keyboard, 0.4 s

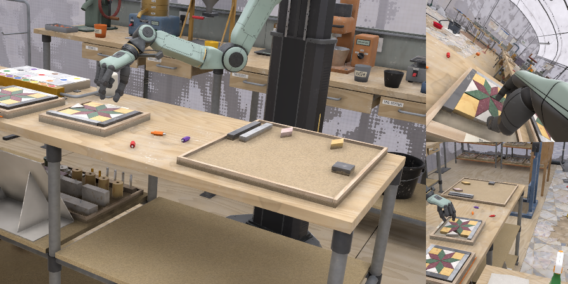R -312 461 1858, -16 96 -22, -56 -28 -78, 27, tips 19 24 148, 20 88 150, 7 52 89, -13 49 79. Base. Camera 535, 2 31 95, 100 -8 0

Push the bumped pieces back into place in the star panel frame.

> a9 w1 i2 e6 l1
